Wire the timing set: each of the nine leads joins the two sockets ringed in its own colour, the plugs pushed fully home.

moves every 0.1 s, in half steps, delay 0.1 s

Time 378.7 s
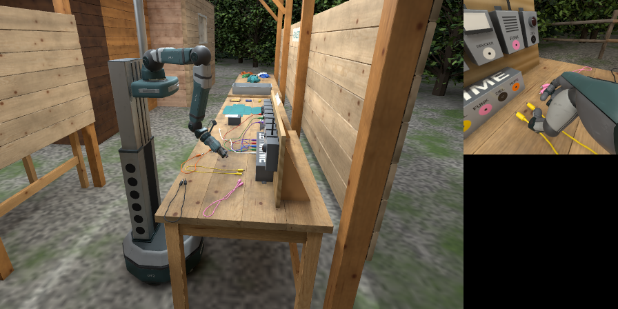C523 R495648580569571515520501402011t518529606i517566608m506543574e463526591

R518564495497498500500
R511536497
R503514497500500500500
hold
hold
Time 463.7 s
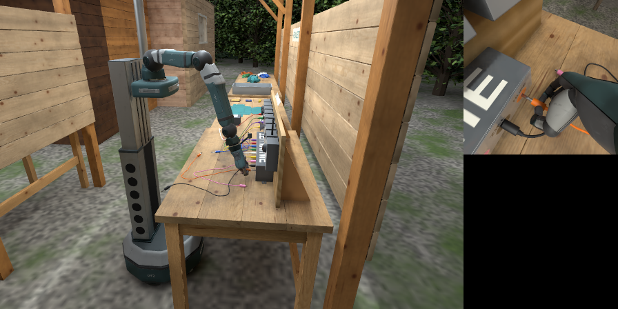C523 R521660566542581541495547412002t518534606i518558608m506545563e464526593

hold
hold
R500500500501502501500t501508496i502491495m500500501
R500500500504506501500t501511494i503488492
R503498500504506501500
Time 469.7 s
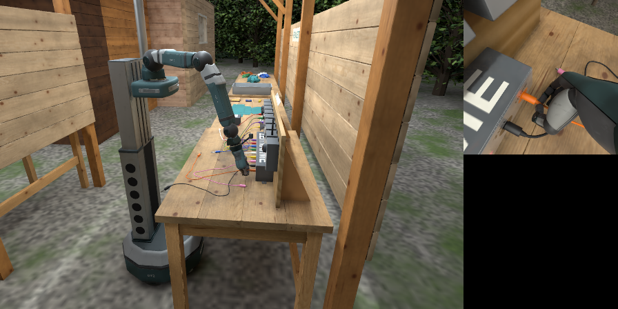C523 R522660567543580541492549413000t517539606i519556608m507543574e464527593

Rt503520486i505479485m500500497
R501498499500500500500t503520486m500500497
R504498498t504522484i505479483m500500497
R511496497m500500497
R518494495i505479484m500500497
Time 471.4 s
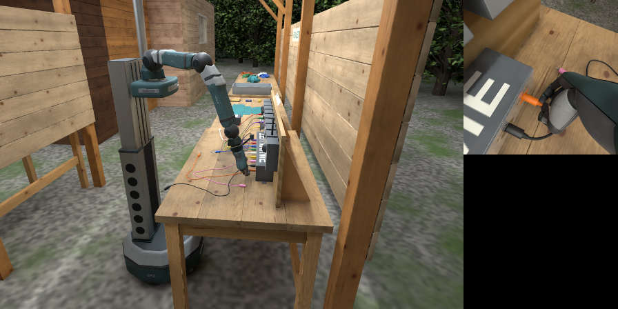C523 R522661567544580541490550414000t511546603i519551606m507545562e465528593

Rt507504497i502492495m500500503
R501498501t505493502i499504500m500499506
R501498501t504486503i498513501m499499509
Rt503485504i498513501m499499507
R500500497500500500500t505487503i498510501m500500505
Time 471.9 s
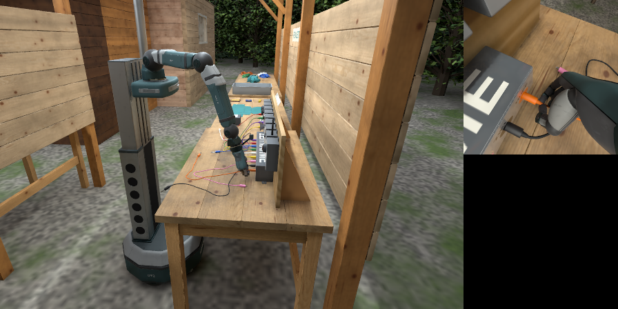C523 R523661567543580541491549413004t515533606i518562607m506543571e465528594

Rt503495500i500503501
Rt502500499m500500502
Ri500499500
hold
R501500501
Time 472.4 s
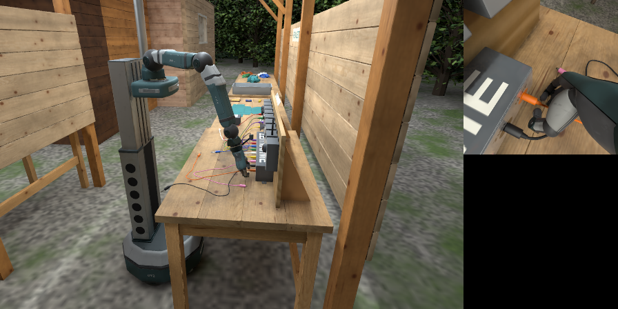C523 R522661566543580541491549414010t518529606i517565608m506543574e465528593

hold
hold
R481490497500502500500
R461478492500504500500t499499500i500501500
R442470494500508500500
R432464501500508500500
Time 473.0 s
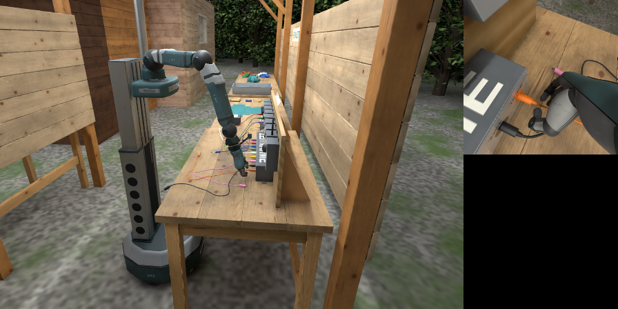C523 R515658565545580540488549414011t517529606i517566608m506543574e463522591

R438446507500506500500t500499500
R449424506500504500500
R459412507501504501500
R461414511499500501500
R452444533493482502500
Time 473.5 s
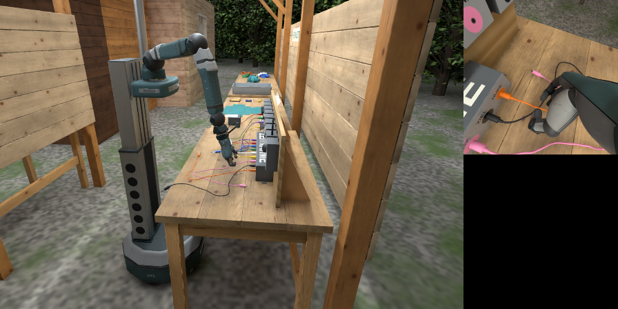C523 R502639567546580538485549414012t517528606i517566608m506543574e457501591

R437478559486464504500
R428510581480450504500
R425528591475442504500
R422540597472438505500
R424540598472436505500
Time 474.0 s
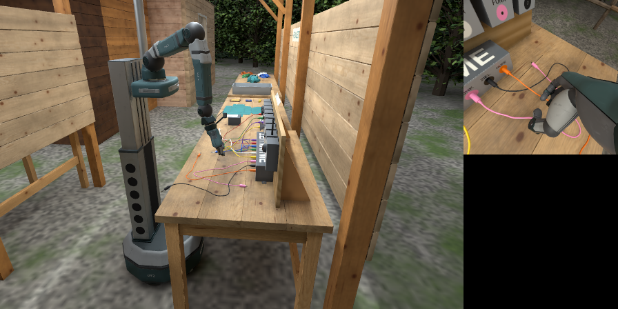C523 R485640584529588538518534408012t517528606i517566608m506543574e458498593

R425540599471436506500
R424540598469434505500
R422540600468432503500
R422540600468430503500
R427538598468430503500
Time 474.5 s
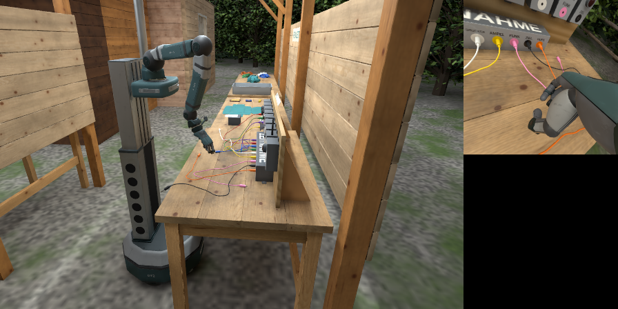C523 R462652610505598520572510431012t517528606i517566608m506543574e467517600

R429536592469432502500
R442530574475442502500
R457522555482456500500
R478512531490474499500
hold
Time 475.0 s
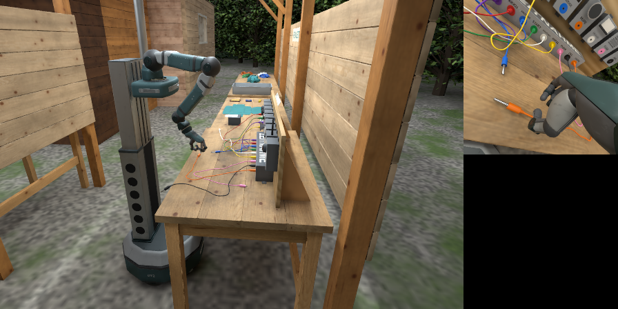C523 R448658626499600500595501469012t517528606i517566608m506543574e474537613

hold
R501500501
R500502503
R502518513500494500500
R505534521500490500500
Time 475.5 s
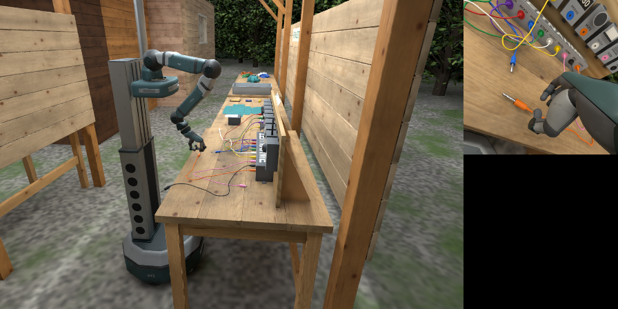C523 R448659626499600500595501470012t517528606i517566608m506543574e474539615

R507540522500488500500
R504538520500490500500
R502534513
R502526504
R500516500
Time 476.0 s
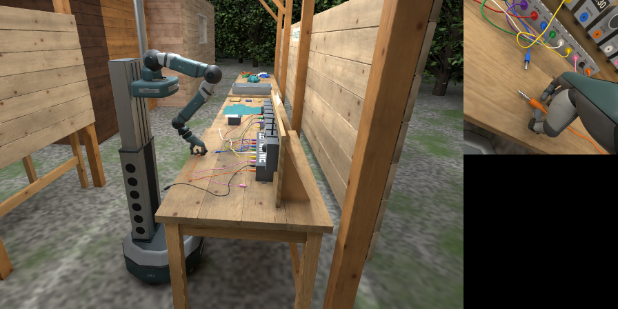C523 R449669631499600500597501477012t517528606i517566608m506543574e474547621

hold
hold
Rt500505500i500496501
hold
Ri500496501
Ri500496500
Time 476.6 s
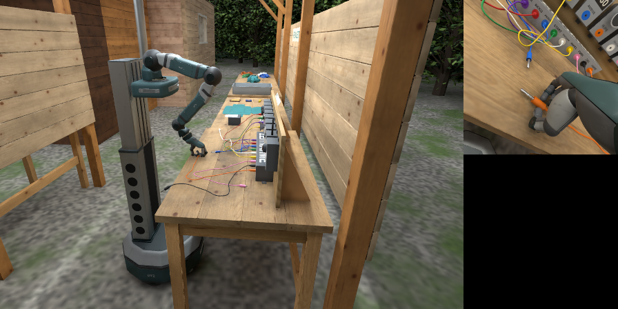C523 R450669631500600500597500477006t517532606i518563607m506543574e474547621

Rt500502500i500495500
hold
Rt500499500i500500501
Rt500500499i500499500m500500499
Rt501503498i501497498m500500497
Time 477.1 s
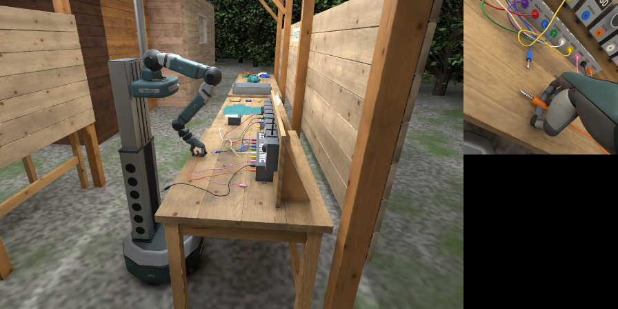C523 R449669631500600500597500477004t517533606i518560607m506543574e474547621

Rt501504498i501496498
Rm500500497
Rt500504498i500496499m500500497
Rt500504499m500500497
Rm500500497
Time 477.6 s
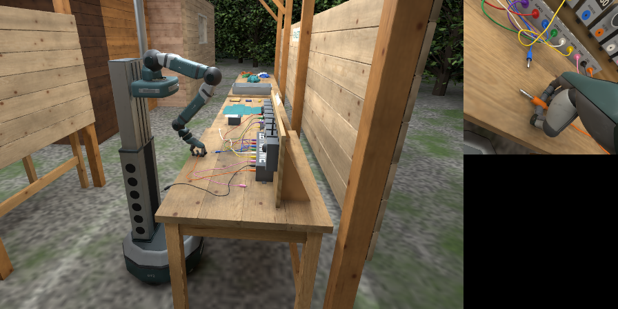C523 R449669631500600500597500477002t518534605i518559606m506543569e474547621

Rm500500497
R500502500501502501500m500500497
R499502499510516498500m500500497
R499502499519530493500t500503499i500497500
R499502499525540490500m500501498
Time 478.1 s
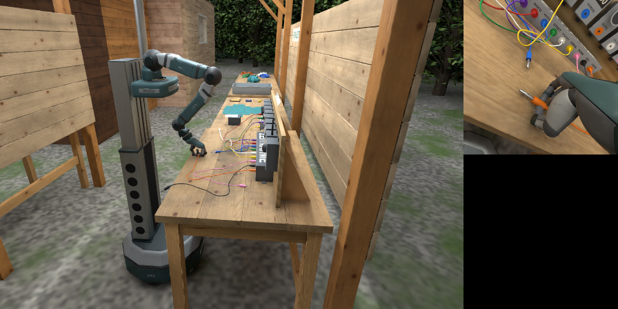C523 R449669631501600505596500470002t518534606i518559606m506543565e474548620

R499502499530546487500
R499502499532548483500m500501499
R497504500531546480500t501502499
R497504500530544476500
R497504500530542473500
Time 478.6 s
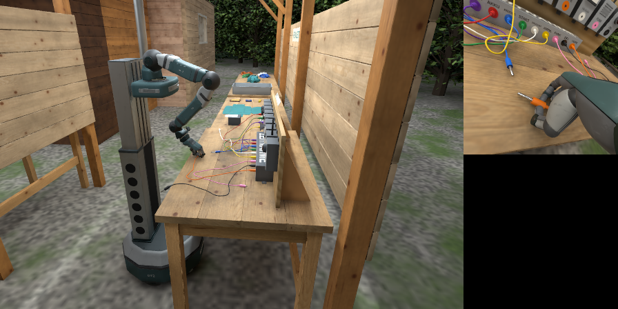C523 R450669632521594526577500436002t517534605i518559607m506545563e471556618

R497504500531540468500
R497506500529536467500m500500501
R497504500525530466500
R497504500520522472500t500502500
R499504499513514482500
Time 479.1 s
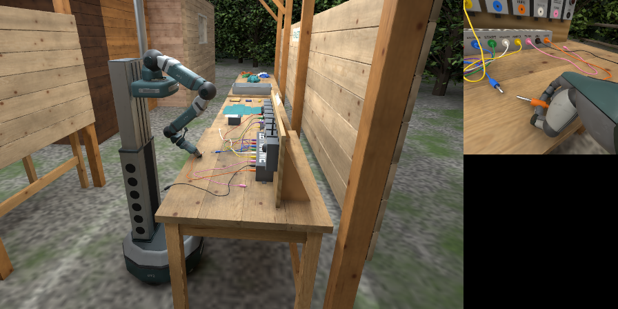C523 R451669632556575535553500415002t518534606i518559607m506545564e465570619

hold
hold
R500476500500500500500t501504499i501496499m500500501
R500448500t501507497i501493497
R504422498t501509496i502492495
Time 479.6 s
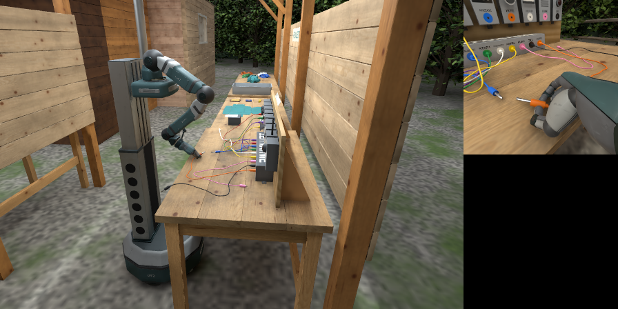C523 R451664632559572536551501414002t518534606i518558608m506545565e466568618

R510414495503502500500t501510495i502491495m500500499
R529420486509508505500t501510495i502491495
R551432473515514510500t501511495i501490495
R567448463521518513500m500501499
R576458460522520514500
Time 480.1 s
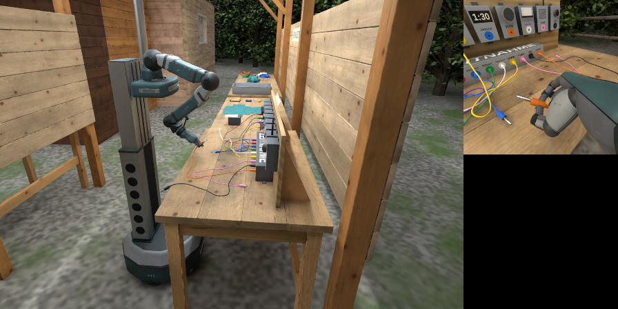C523 R458647628558573537545509411001t518535606i518558607m506545564e473542613

R577464459522520514500
R575464457521520516500
R575466457521520516500
R574468459519518517500
R571468459519518517500
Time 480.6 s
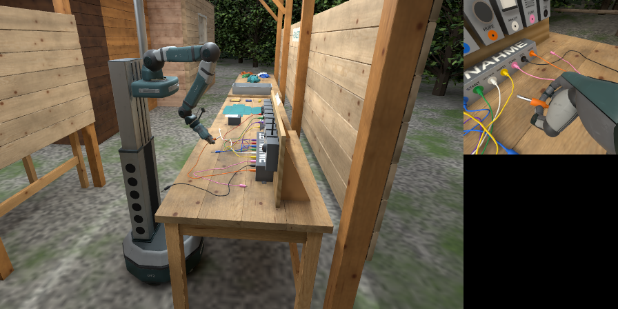C523 R480637617555572541524534409002t517535606i518558607m506546563e471509611

R571466459518520516500
R573466457518520516500
R573468457517520517500
R573468457517520517500
R574466459517520517500
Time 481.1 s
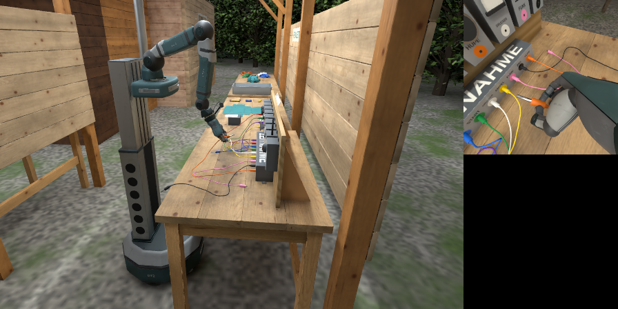C523 R499628607553573544502550413002t517535606i518558607m506546563e463489612

R577468459517520517500
R576474460515518516500
R570490469511514512500
R564506479506508508500
R557516489
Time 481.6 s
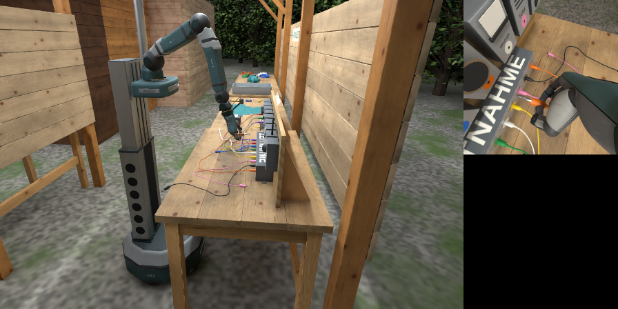C523 R516624599550574545485558420002t517535606i518558607m506546563e462487612

R549518493501500501500
R530514497
hold
hold
hold
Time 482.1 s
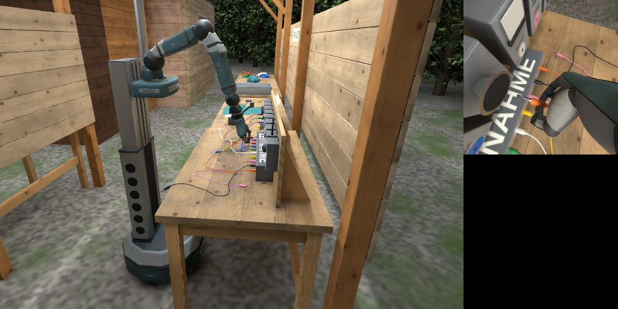C523 R524627598549574545483559421002t517535606i518558607m506546563e465492612

hold
R513504501500502497500
R527510500500504494500
R534512501499504492500
R531510501499504492500
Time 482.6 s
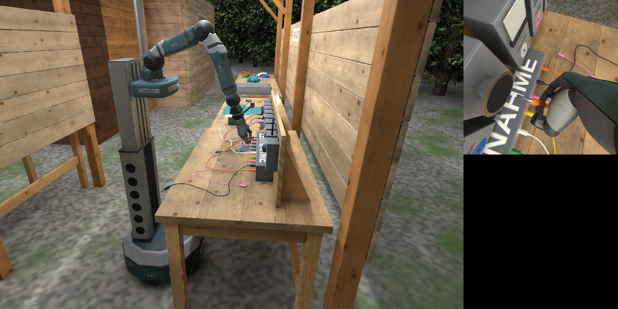C523 R529628598553573544484560421002t517535606i518558607m506546563e466495613

R524506500
R517502499
R511496499
R503492500
R501488499
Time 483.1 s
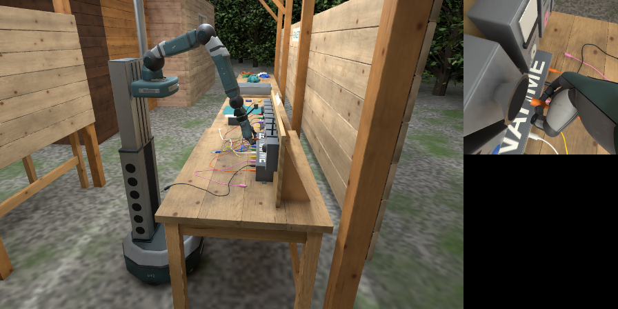C523 R533628598555571544485560421002t517535606i518558607m506546563e467496613

R501490496
R503498497
R504504498
R507506501
R510502501
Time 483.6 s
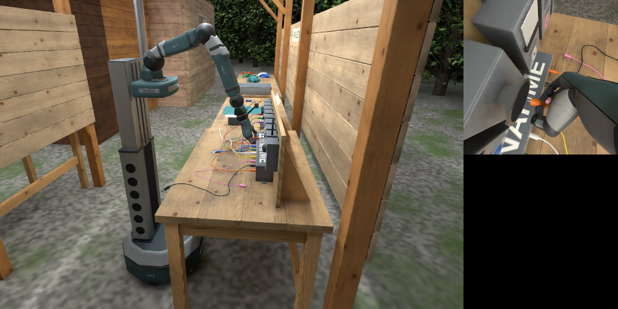C523 R533628597555571544484560421002t517535606i518558607m506546563e467497613

hold
hold
hold
Rt502512494i503487493
R500498500499508489500t503519488i504481487m500499501
R500498500498514475500t503523485i505478484m500499500
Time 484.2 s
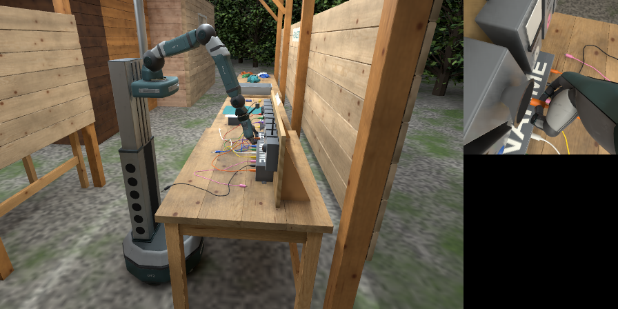C523 R534628597555571543485560422001t518535606i518558607m506545563e468497613

R500498500499518465500t503524485
R499498499499520462500t504524484m500500499
R499496499501518463500i505478484
R501496499502516464500
R504496498501510474500t503525482
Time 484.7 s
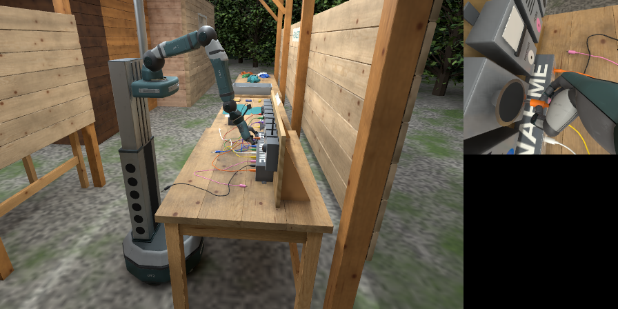C523 R536627597581549531491564424001t518535607i518558608m506545562e469501613

R507496498
R511494499i506476482
R514494499
R514496499
R514496499
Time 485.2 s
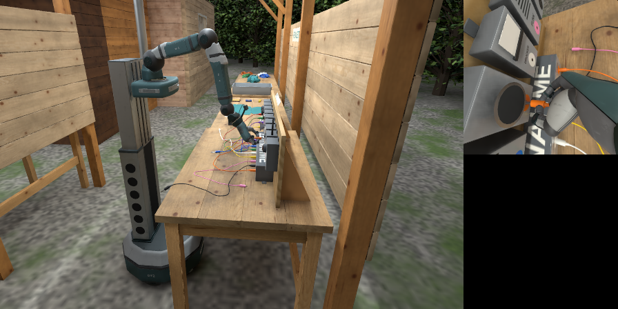C523 R538626597584545530493565424001t517536606i518558609m506545562e470502613

R513496501501500499500
R514496499
R520496499
R523496499
R521496500
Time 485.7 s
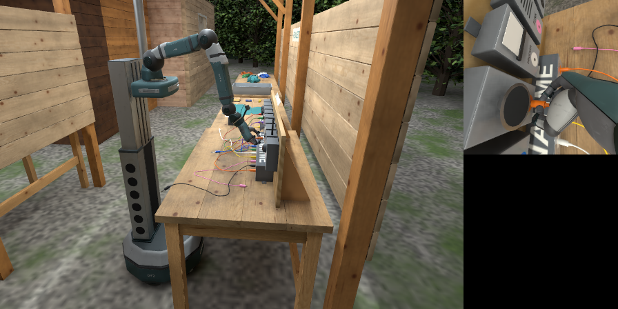C523 R540626596584545530492565425001t516536606i518558609m506545562e470503614

R520494502
R518494500
R518494497
R521494497
R525494498
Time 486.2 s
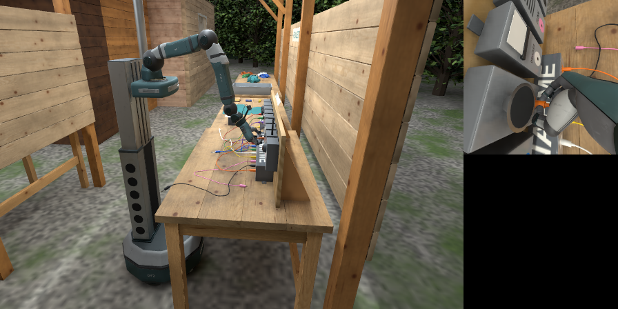C523 R541626596584545530492565425001t516536606i518559609m506545562e470503614

hold
R525494498
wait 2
R518496497t505523484i506476482
R511498499t505520488i505479486
R506498500499500499500t504518490i504481488
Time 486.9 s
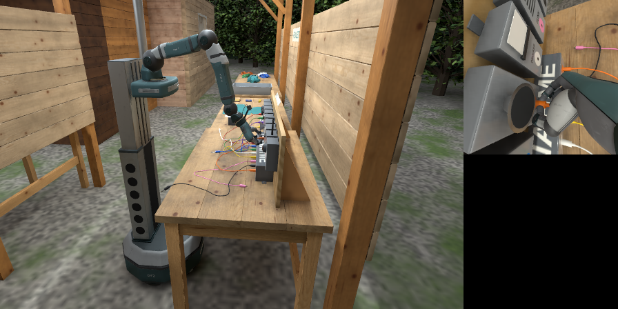C523 R541626596584544530492565425001t516536606i518558609m506545562e470503614

R500500500t504517490i504482488m500500501
R499500501t503512493i503487492m500499503
R500500500500500500500t502502498i501498497m500498507
Rt501495500i499505499m500499507
Rt501494500i499507499m500499508
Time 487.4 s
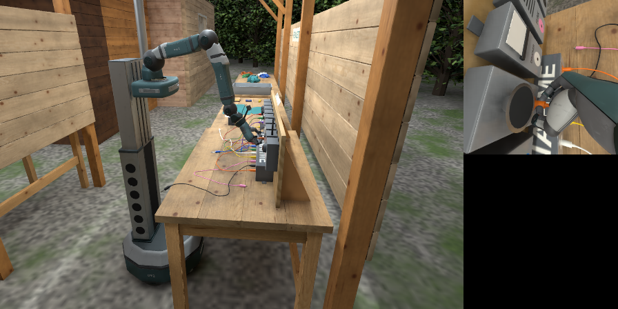C523 R541626596585544530492565425003t517534606i518560608m506543566e470503614

R501502501t501494500i499506499m500500506
Rt500497500m500500506
Ri500500501m500501506
Rt500501500i500499501m499501507
Rm499502508
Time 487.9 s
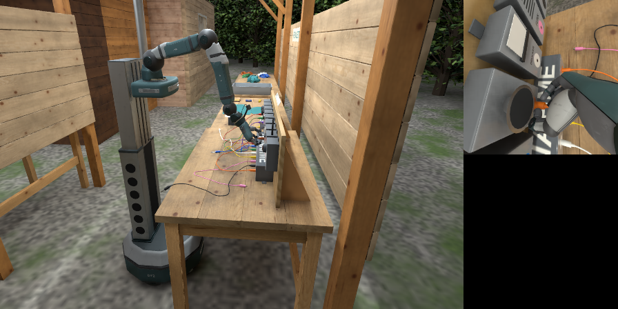C523 R540625596585544530493565425009t518529606i517565608m506542571e470502614

Rm499502509
Rm500503509
Rm500504509
R503508503m500504509
R486504501500502500500m499505509
R466500499t500498500i500501499
R448492499500504500500
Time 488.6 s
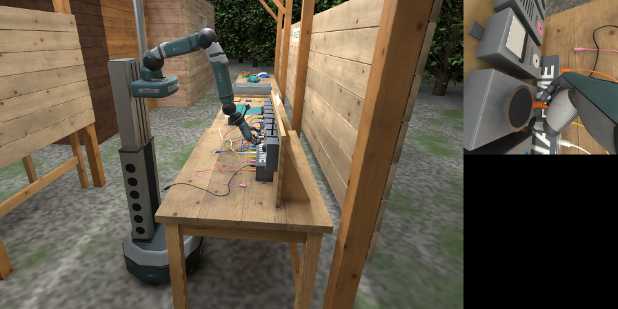C523 R538625596585544529492565425010t518530606i518565608m506545579e469501613

R435484498t500497500i500502500m500501502
R428488476492500501500m500497497
R426498448482496503500m501496495
R432514420472492505500
R436522403466490508500m500499498
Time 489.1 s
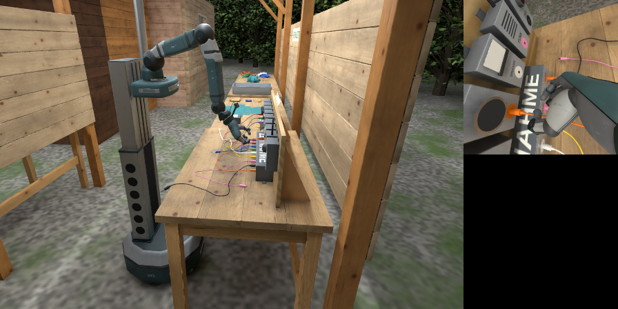C523 R520624586584549524492555417013t518527606i518567608m506543577e464497605

R440528396464490511500m500501497
R440526393462490512500
R438528392463490515500
R438526392464492516500
R438526392463492518500
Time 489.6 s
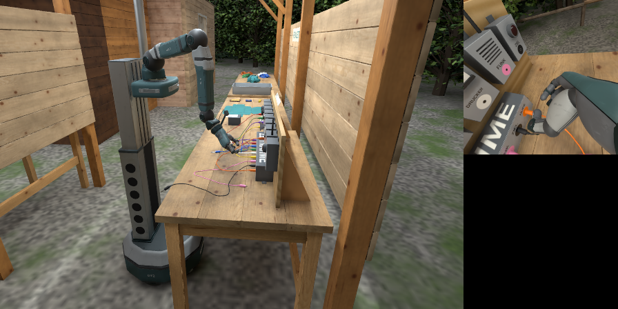C523 R505631559575564513495525403014t518527606i518567608m506544574e456505588

R440530396464492519500
R453542408469492520500
R470556422474492517500
R496574453485494511500
R516584479495496503500
